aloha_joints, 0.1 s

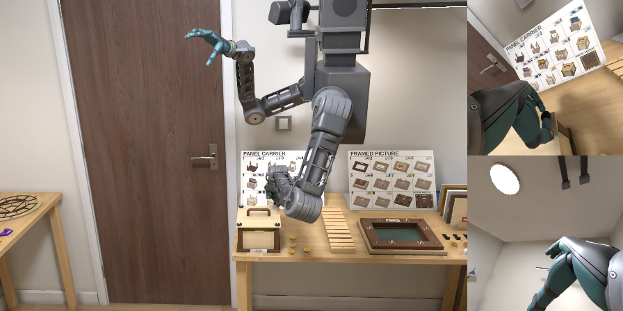R joints 61 7 -34 119 19 -56 50, 503 91 834, 53 77 -34, 48 6 88, 96, tips 15 -12 123, 21 106 124, 4 106 125, -13 107 122. L joints 18 31 -78 115 22 -52 7, 229 -60 140, -4 -2 -100, -30 95 0, 7, tips 18 -31 107, 18 -61 108, 6 -44 65, -10 -42 58. Torso joints 654. Base. Camera 210 1599 992, 11 -93 -35, -99 -11 -3
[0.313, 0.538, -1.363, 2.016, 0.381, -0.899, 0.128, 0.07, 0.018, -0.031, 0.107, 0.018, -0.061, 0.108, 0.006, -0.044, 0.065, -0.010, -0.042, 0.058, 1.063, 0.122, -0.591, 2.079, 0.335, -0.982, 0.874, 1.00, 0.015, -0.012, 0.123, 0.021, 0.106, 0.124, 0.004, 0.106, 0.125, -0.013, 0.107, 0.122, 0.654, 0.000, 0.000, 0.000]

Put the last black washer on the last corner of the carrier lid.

[0.312, 0.534, -1.364, 1.996, 0.383, -0.884, 0.122, 0.00, 0.016, -0.034, 0.105, 0.019, -0.056, 0.106, 0.006, -0.045, 0.064, -0.010, -0.043, 0.057, 1.063, 0.121, -0.591, 2.079, 0.335, -0.982, 0.874, 1.00, 0.015, -0.012, 0.123, 0.021, 0.106, 0.124, 0.004, 0.106, 0.125, -0.013, 0.107, 0.122, 0.654, 0.000, 0.000, 0.000]
